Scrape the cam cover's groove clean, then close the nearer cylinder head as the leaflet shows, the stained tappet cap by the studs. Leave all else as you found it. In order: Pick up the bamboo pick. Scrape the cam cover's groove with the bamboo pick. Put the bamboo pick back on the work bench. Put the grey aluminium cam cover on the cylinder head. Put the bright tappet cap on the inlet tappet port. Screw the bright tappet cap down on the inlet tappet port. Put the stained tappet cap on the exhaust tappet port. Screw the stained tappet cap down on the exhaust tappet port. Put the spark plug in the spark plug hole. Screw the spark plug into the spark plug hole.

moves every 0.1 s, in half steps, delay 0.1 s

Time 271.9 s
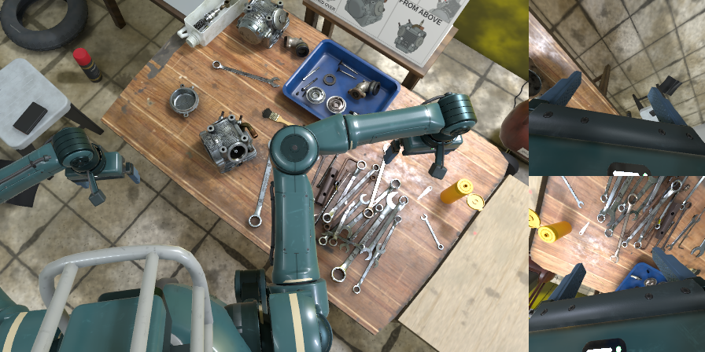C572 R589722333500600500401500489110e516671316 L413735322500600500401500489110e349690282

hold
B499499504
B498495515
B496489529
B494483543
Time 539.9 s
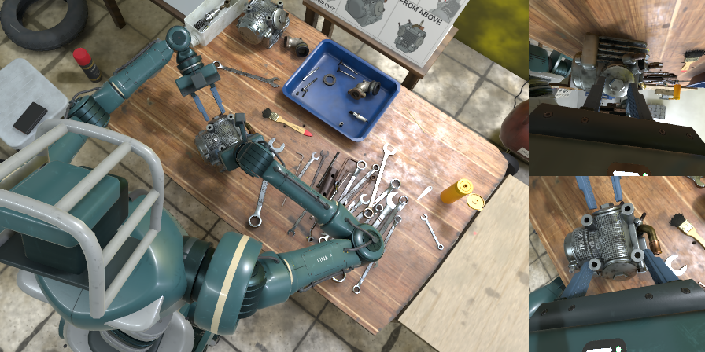C572 R483753353471582549587501549082e557729283 L471752375542554427587500549037e394730363

L498500499449436586500
L500500500450436584500
L500502500452436585500e493490505
L500500500452436585500
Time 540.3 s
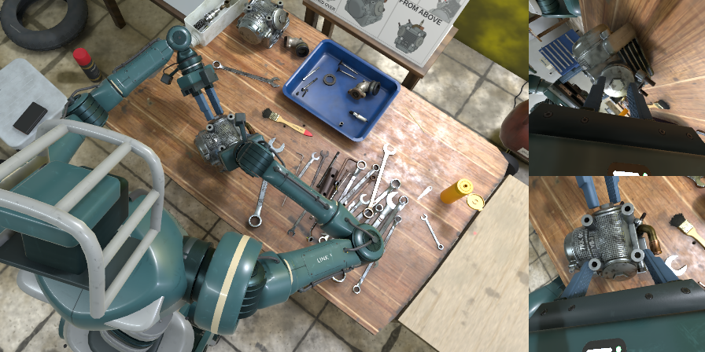C572 R483753353471582549587501549082e557729283 L471752374541554427535565567037e393729364

L500498500452436585500
L500500500451434587500
L500500500452434585500
L500500500450436584500
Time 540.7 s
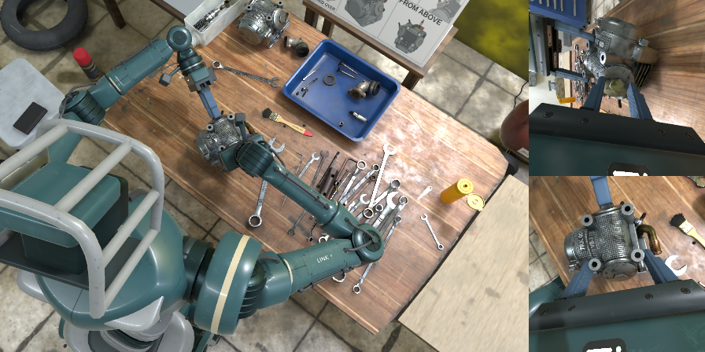C572 R483753353471582549587501549082e557729283 L471752374541554427458582538037e392727365

L500500500450436584500e496488507
L500500500450436584500
L500500500452436585500
L500500500452436585500
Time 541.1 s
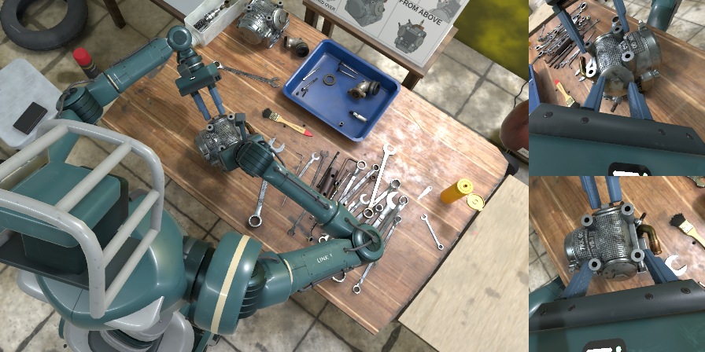C572 R483753353471582549587501549082e557729283 L471752374541554427411542481037e391725366

L500500500451434587500
L500502500452434585500e492486507
L501502498450436584500
L502502497453440579500
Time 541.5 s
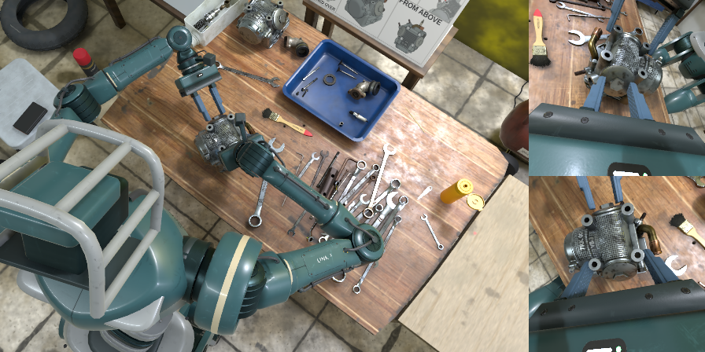C572 R483753353471582549587501549082e557729283 L471752374541554427428471437037e390723367

L502502497472462551500
L500500500490486517500
hold
L500500500500500500500
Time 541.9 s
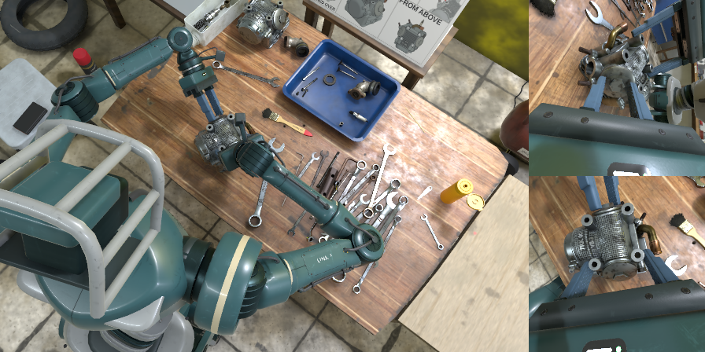C572 R483753353471582549587501549082e557729283 L472752374541554427465435432037e390722367

hold
L500500500500500500473
hold
hold
hold
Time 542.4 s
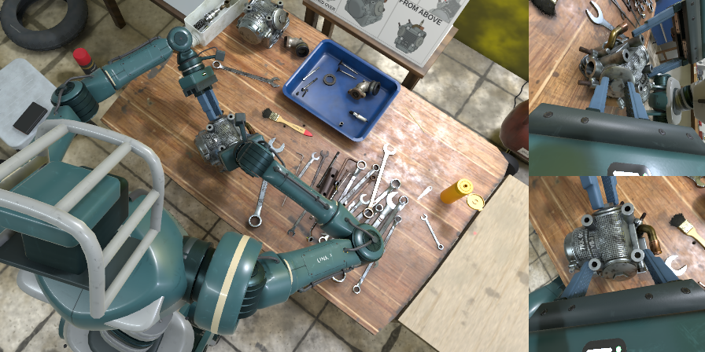C572 R483753353471582549587501549082e557729283 L472752374542554427465435433023e390722367

hold
hold
L500500500503504495500
L500500500520524468500
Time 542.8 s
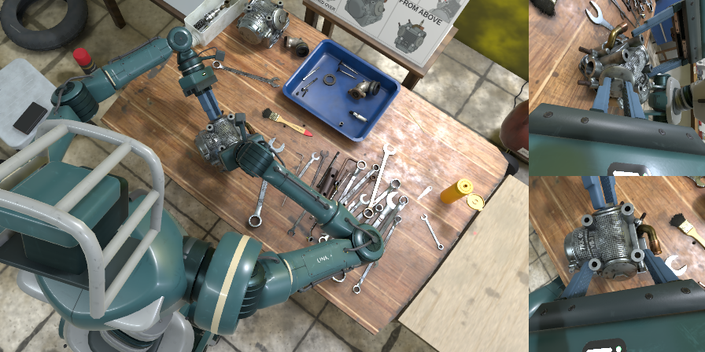C572 R483753353471582549587501549082e557729283 L472752374541554427465435433021e390722367

L500500500537546438500
L500500500543558423500
L500500500544560422500
L500500500544560422500
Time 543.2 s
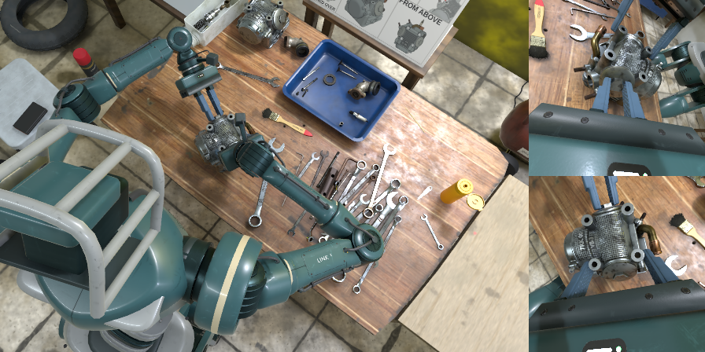C572 R483753353471582549587501549082e557729283 L472752374542554427423479440021e390723367

L500500500544560422500
L500500500544560422500e502504497
L498500499544560422500
L498500499544560422500
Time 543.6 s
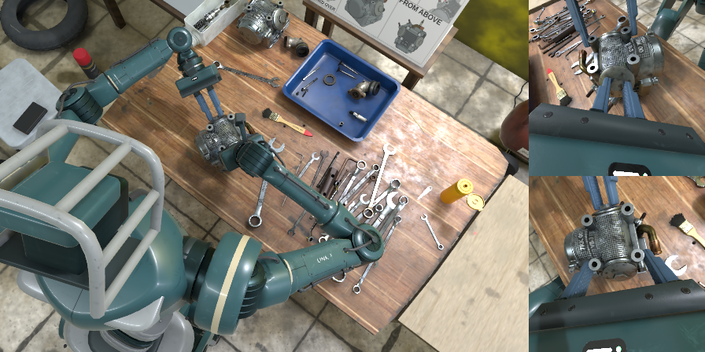C572 R483753353471582549587501549082e557729283 L472752374542554427412544482021e391726366

L498500499544560422500
L498500499544560422500
L498500499546560423500
L498500499547562421500
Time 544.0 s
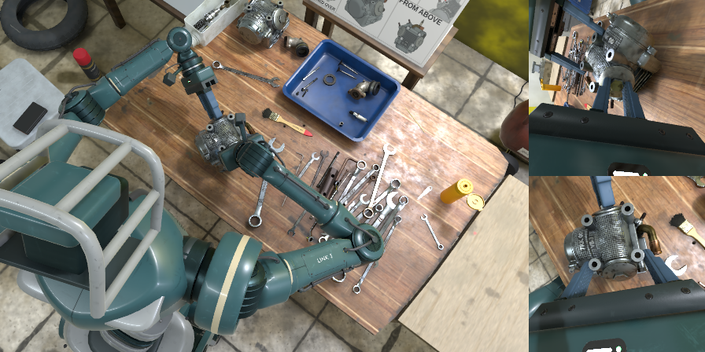C572 R483753353471582549587501549082e557729283 L472752374542554427455582535021e392727365

L498502499544562422500
L498502499544560422500
L498502499546560423500e501502498
L498502499546560423500
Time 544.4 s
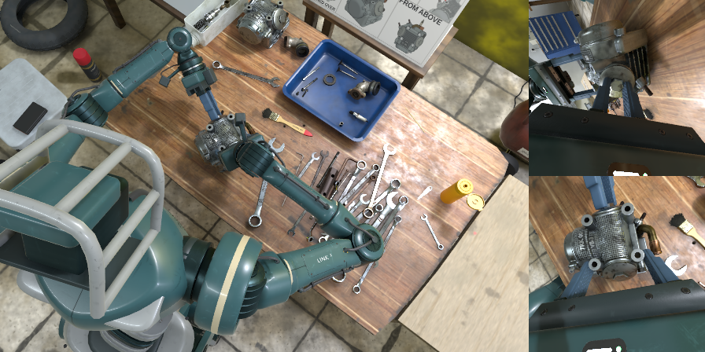C572 R483753353471582549587501549082e557729283 L472752374542554427526570566021e393729364

L498502499546560423500
L498502499546560423500
L498502499544560422500
L500502500544560422500
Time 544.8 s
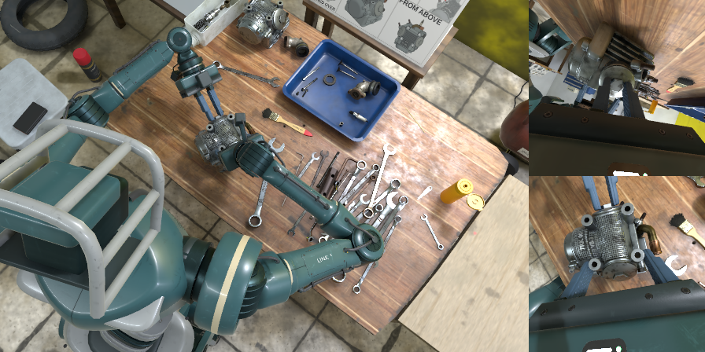C572 R483753353471582549587501549082e557729283 L472752374542554427581515557021e394730363

L500502500546560423500
L500502500547560421500
L500502500547560421500
L500502500546560423500
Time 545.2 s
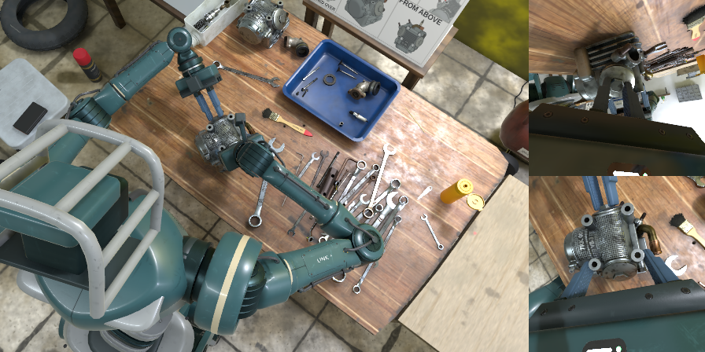C572 R483753353471582549587501549082e557729283 L472752374542554427586450512021e395731362

L500502500541556427500
L500502500526536453500
hold
hold
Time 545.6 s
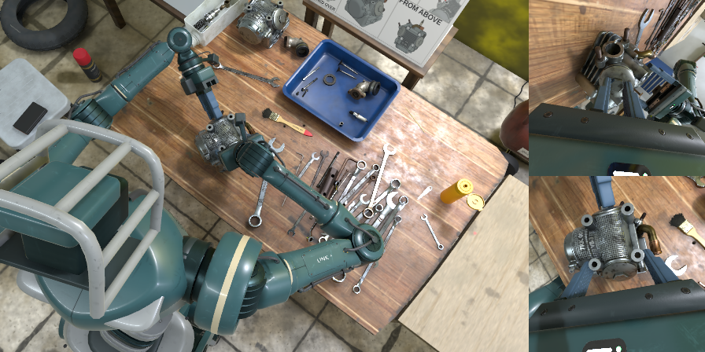C572 R483753353471582549587501549082e557729283 L472752374541554427555421473021e396732361

hold
L499500502479472537516e493492505
L499500502460446571500
L499498502452436585500
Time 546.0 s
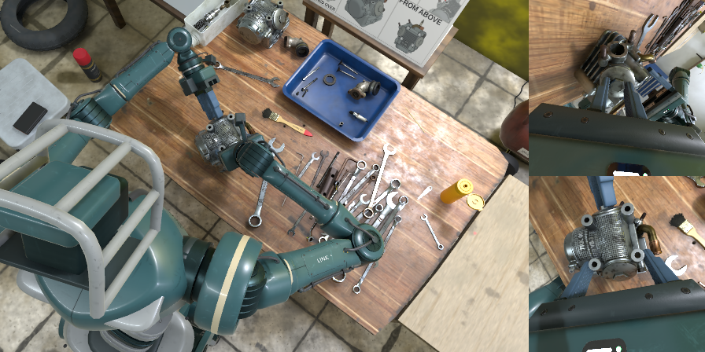C572 R483753353471582549587501549082e557729283 L471752374542554427571430489030e395732362

L499498502452436585500
L499498502452436585500
L499498502452436585500
L500498500450436584500e494492506
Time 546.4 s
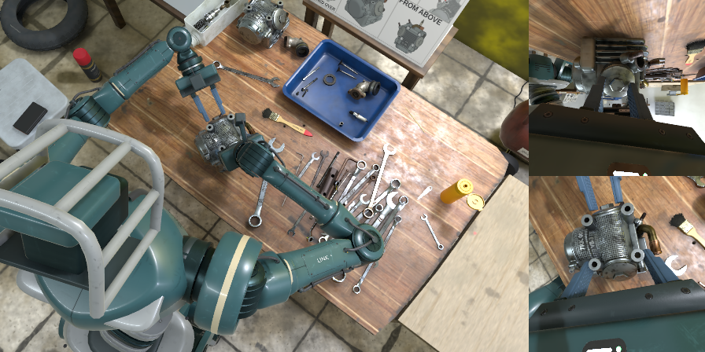C572 R483753353471582549587501549082e557728283 L471752374541554427589491544037e394731362

L500500500450436584500
L500502500452436585500
L500500500452436585500
L500500500452436585500
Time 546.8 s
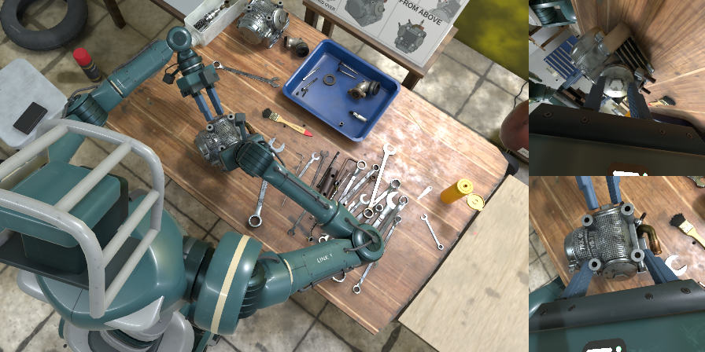C572 R483753353471582549587501549082e557729283 L471752374541554427544558568037e393729363

L500500500452436585500
L500500500449434586500e493488508
L500500500450434584500
L500500500452436585500
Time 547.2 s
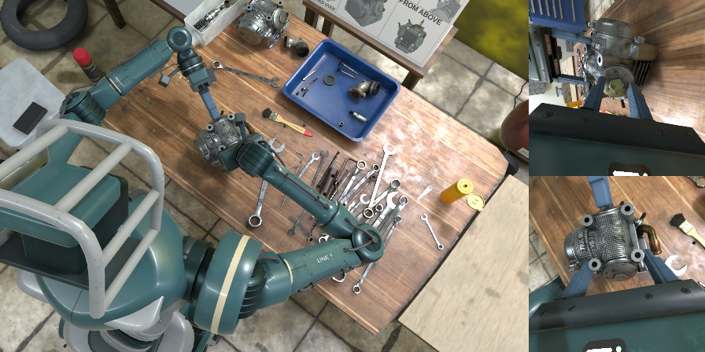C572 R483753353471582549587501549082e557729283 L471752374542554427467584543037e392728364

L501498498452436585500
L500498500450436584500
L499500502450434584500
L500502500452436585500
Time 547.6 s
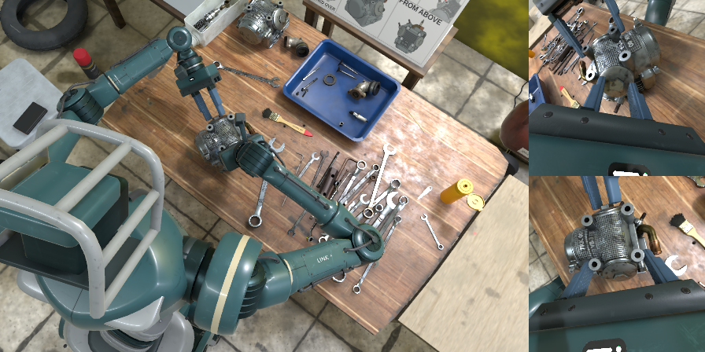C572 R483753353471582549587501549082e557729283 L471752374541554427414550488037e391726365

L500500500451436587500e494486506
L500500500449434586500
L500500500452434585500
L502502497452436585500
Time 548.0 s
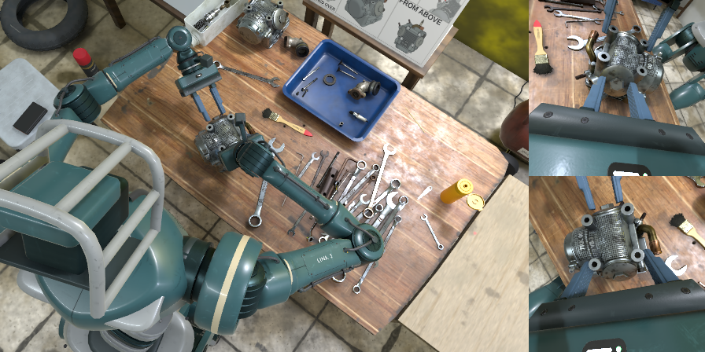C572 R483753353471582549587501549082e557729283 L471752374542554427422479441037e390724367

L502502497455440580500
L501502498472462551500
L500500500490486517500
hold
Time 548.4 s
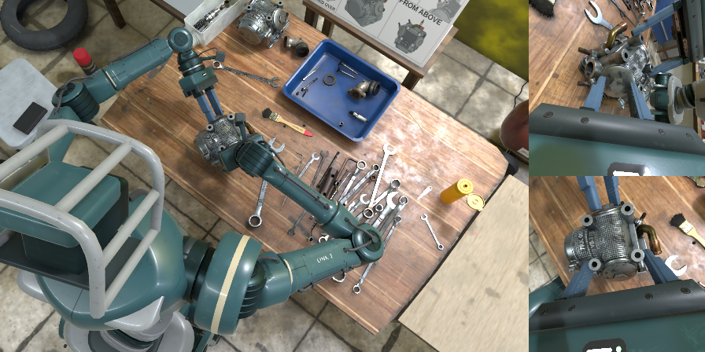C572 R483753353471582549587501549082e557729283 L472752374541554427465435432037e390722367

hold
L500500500500500500473
hold
hold
hold
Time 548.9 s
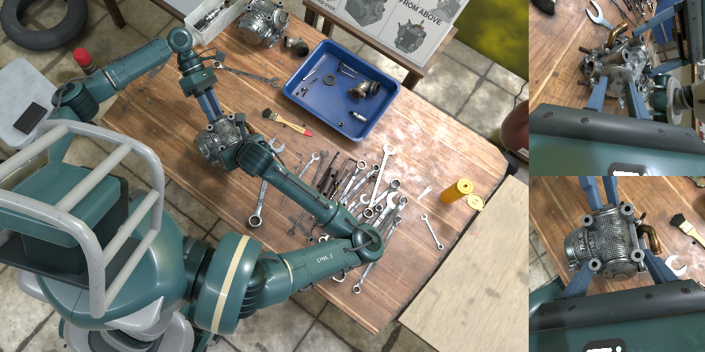C572 R483753353471582549587501549082e557729283 L472752374541554427466435432027e390722367

hold
hold
L500500500503504495500
L500500500519524467500
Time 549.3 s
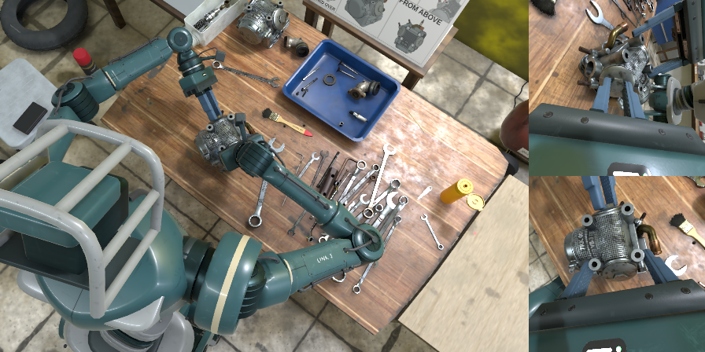C572 R483753353471582549587501549082e557729283 L472752374541554427466435432021e390722367

L500500500535548437500e501502498
L500500500543558423500
L500500500544560422500
L500500500544560422500
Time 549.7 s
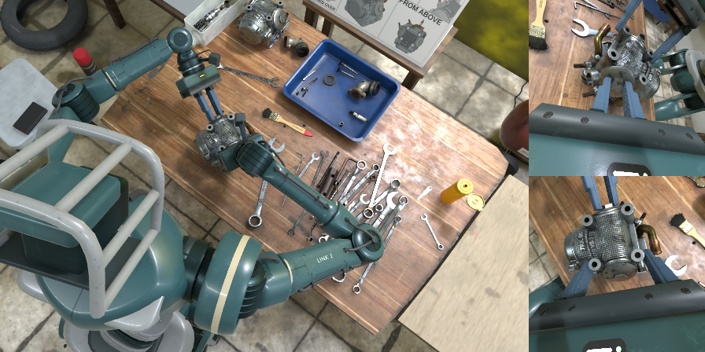C572 R483753353471582549587501549082e557729283 L472752374542555427428471437021e390723367

L500500500544560422500
L500500500544560422500
L498500499544560422500
L498500499544560422500
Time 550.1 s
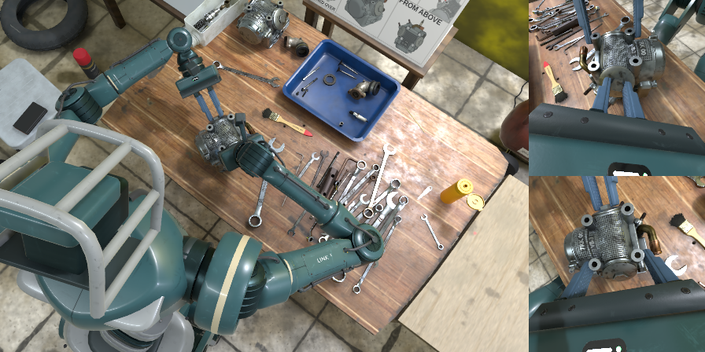C572 R483753353471582549587501549082e557729283 L472752374542554427410536475021e391726366

L498500499544562422500
L498500499547562421500
L500500500491488516500
hold
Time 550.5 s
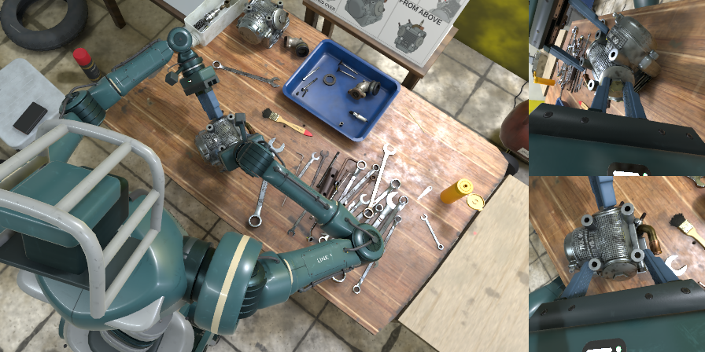C572 R483753353471582549587501549082e557729283 L472752374542554427446580528024e392728364

hold
hold
hold
L500500500505506491500
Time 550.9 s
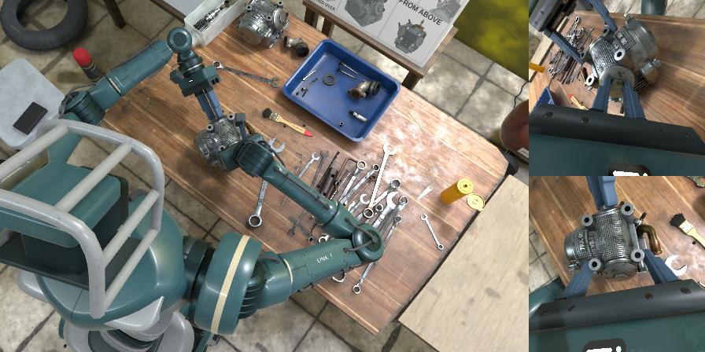C572 R483753353471582549587501549082e557729283 L472752374542554427427568508021e392728365

L500500500510512483500
hold
L498500499504506493500
hold
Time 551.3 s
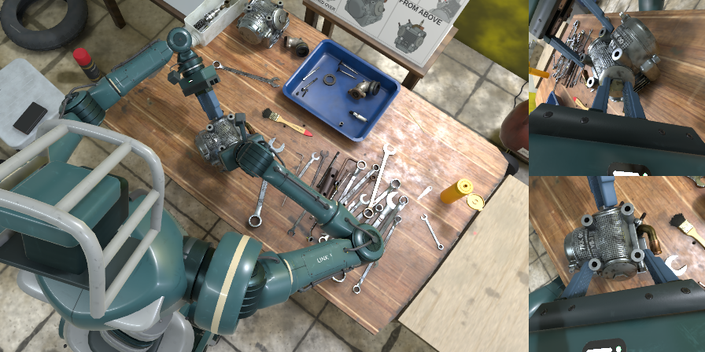C572 R483753353471582549587501549082e557729283 L472752374542554427432572514022e392728364

hold
R500500500500500500513
hold
hold
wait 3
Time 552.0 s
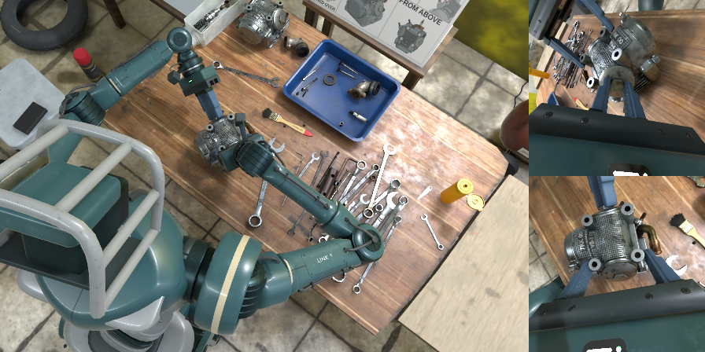C572 R483753353471582549587501549090e557729283 L472752374542554427432572514022e392728364

R502494497
R520466481499502502500
R542440471495508504500
R568456490481534514500 L500500500500500500500
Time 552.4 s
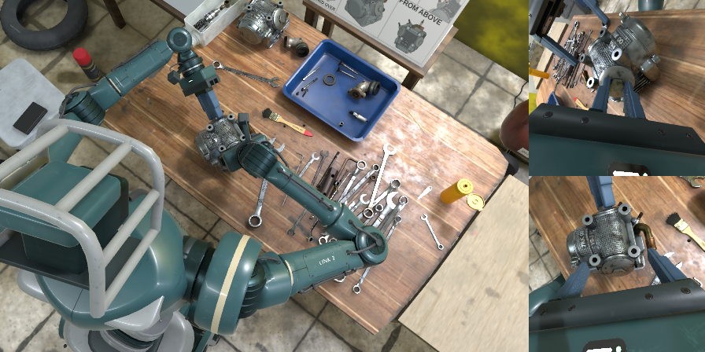C572 R486748350471582549588502548095e558727282 L472752374542554427432572514022e392728364

R588488519466562524500
R601508536459576528500
R604514540460578526500 L500500500499500502500
R603514542464578523500 L500500500499498502500
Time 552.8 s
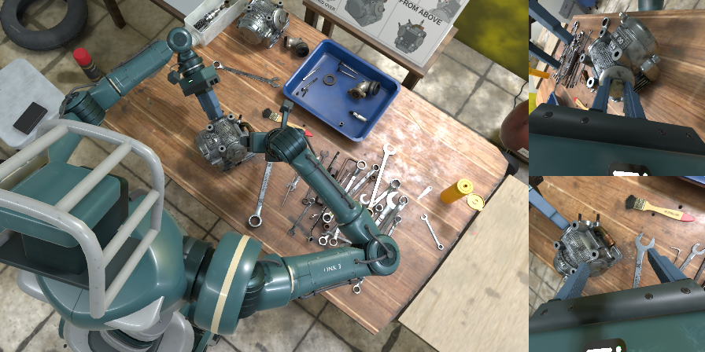C572 R505745354477589539597525502095e562721277 L472752374542554427432572514022e392728364

R602516543466578520500 L500500500499498502500
R602516543468580516500
R603516542470580513500 L500500500499500502500
R603514542471582511500 L500500500499498502500
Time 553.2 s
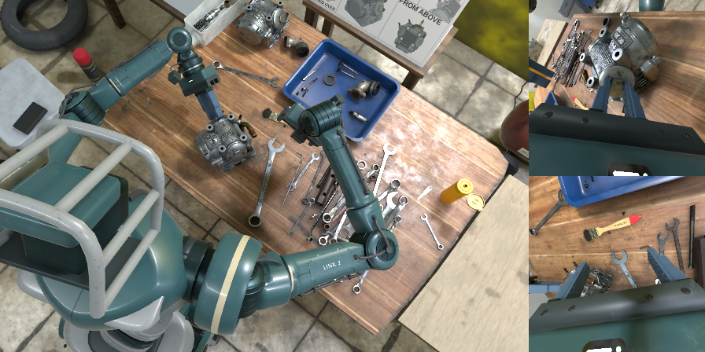C572 R527749363483595528575531442095e562720280 L472752374542554427431571513022e392728364

R603514542473584508500
R603514542474584506500 L500500500499500502500
R603514542476584502500 L500500500499500502500
R601514541478582499500
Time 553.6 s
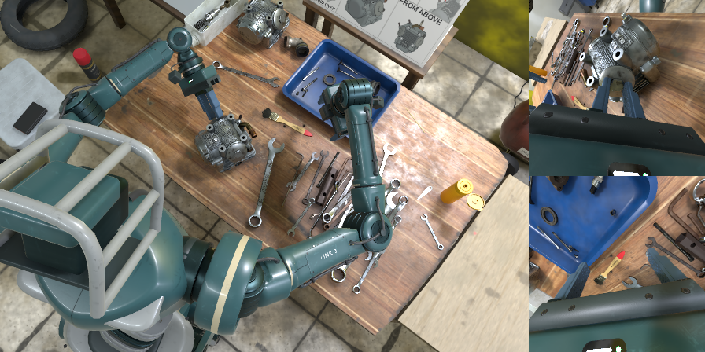C572 R549752371490598515524517404095e559718289 L472752374542554427430570511022e392728364

R598514541479580497500 L500500500500498500500
R583510535484568496500
R565508527488554493500 L500500500499500502500
R556506522491546492500
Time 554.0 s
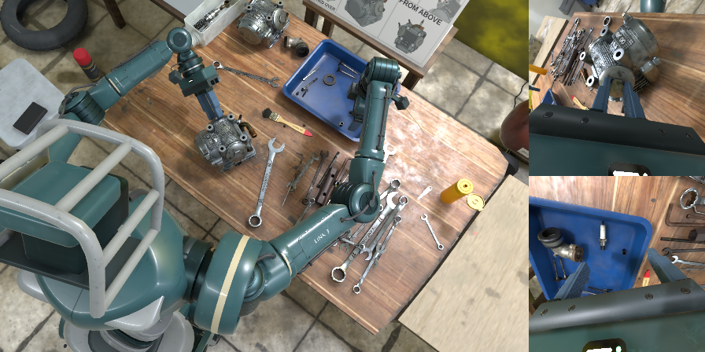C572 R568755379495600504470503405095e552713304 L472752374542554427429570510022e392728364

R550506521492540493500
R532502513497524494500
R510500506498508495500
R503500502
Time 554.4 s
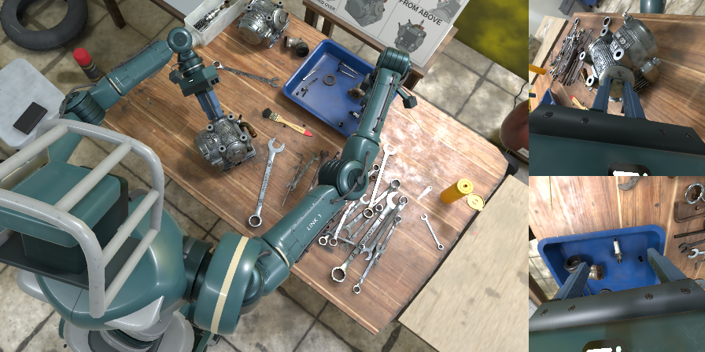C572 R576756382499600500448499414095e545706314 L472752374542554427428569510022e392728364

hold
hold
R500500500500498500460
R500500500500500500460
R500500500500500500460
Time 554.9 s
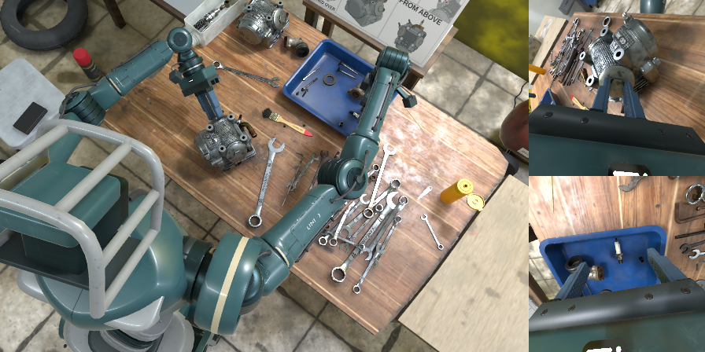C572 R576756382500600499449499414092e545705315 L472752374542554427429569510022e392728365

R500500500500500500460
R500500500500500500460
R500500500500500500460
R500500500500500500466
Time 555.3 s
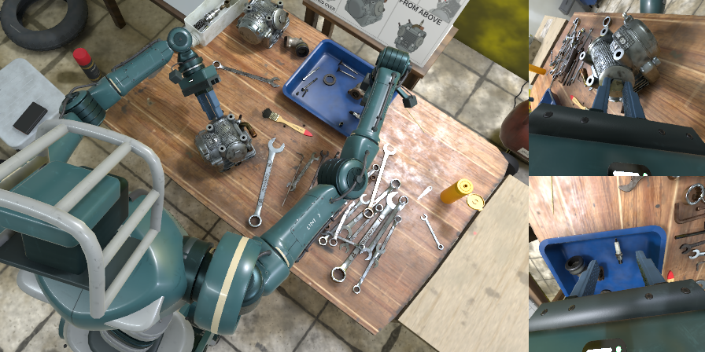C572 R576756382500600499449499414056e545705315 L472752374542554427428569510022e392728365

hold
hold
hold
R500506500
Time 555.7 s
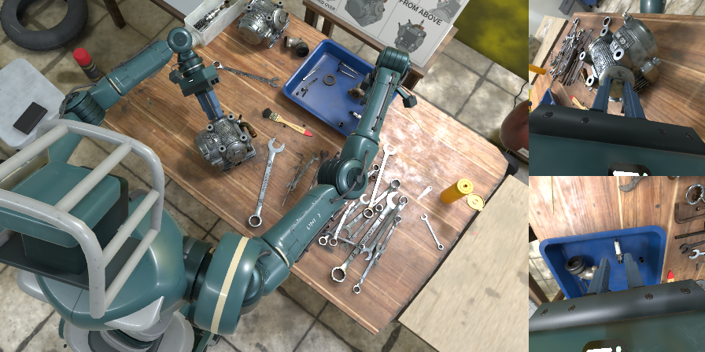C572 R576756382500600499449499414022e545705315 L472752374542554427428569510022e392728365

R500542500503504499500
R500580500503508499500
R501582498
R497556501
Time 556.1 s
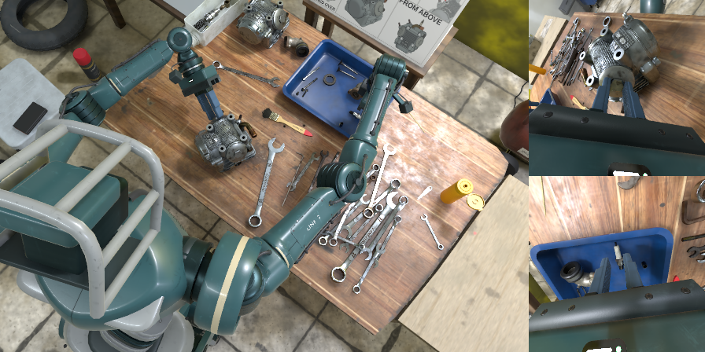C572 R576765382500600500446500416022e544710314 L472752374542554427428569510022e392728365

R500528500
hold
hold
hold
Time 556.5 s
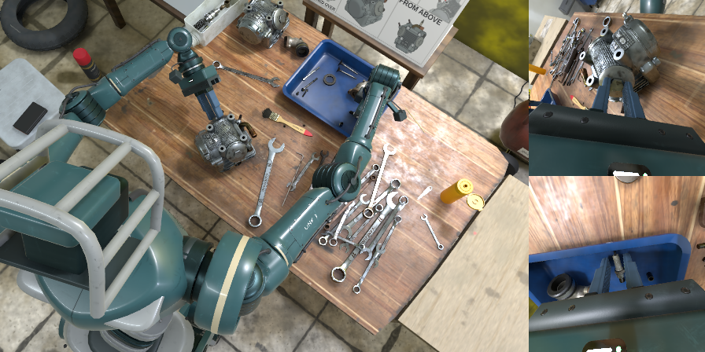C572 R576772382500600500446500416022e543712315 L472752374542554427428569510022e392728365

R500502500
R500506500
R500510500
R500510500
R500510500
